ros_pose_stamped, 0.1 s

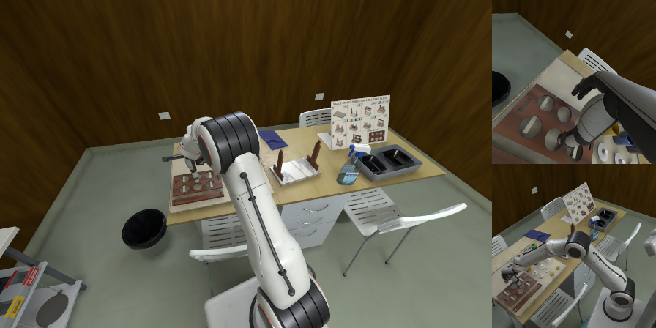R 768 76 72, -1 0 -100, 98 -18 -1, 108, tips 21 1 177, 34 131 178, 9 131 178, -14 57 94, -30 56 85. Base. Head -24 43. Camera 18 123 794, 66 -29 -69, -40 -91 0
pose: {position: {x: 0.7679, y: 0.0762, z: 0.0725}, orientation: {x: -0.767, y: -0.642, z: 0.005, w: 0.005}}
gripper: {position: 0.1080}
thumb: {thumb_x: 0.0210, thumb_y: 0.0013, thumb_z: 0.1767}
index: {index_x: 0.0335, index_y: 0.1305, index_z: 0.1782}
middle: {middle_x: 0.0090, middle_y: 0.1307, middle_z: 0.1780}
ring: {ring_x: -0.0137, ring_y: 0.0568, ring_z: 0.0940}
little: {little_x: -0.0301, little_y: 0.0556, little_z: 0.0848}
base: {forward: 0.0000, left: 0.0000, turn_left: 0.000}
head: {pan: -0.417, tilt: 0.759}

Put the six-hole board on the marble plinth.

pose: {position: {x: 0.7685, y: 0.0781, z: 0.0701}, orientation: {x: -0.770, y: -0.639, z: 0.005, w: 0.005}}
thumb: {thumb_x: 0.0211, thumb_y: 0.0015, thumb_z: 0.1767}
index: {index_x: 0.0335, index_y: 0.1308, index_z: 0.1781}
middle: {middle_x: 0.0090, middle_y: 0.1309, middle_z: 0.1780}
ring: {ring_x: -0.0137, ring_y: 0.0568, ring_z: 0.0941}
little: {little_x: -0.0298, little_y: 0.0554, little_z: 0.0846}
base: {forward: 0.0000, left: -0.0002, turn_left: 0.000}
head: {pan: -0.418, tilt: 0.759}
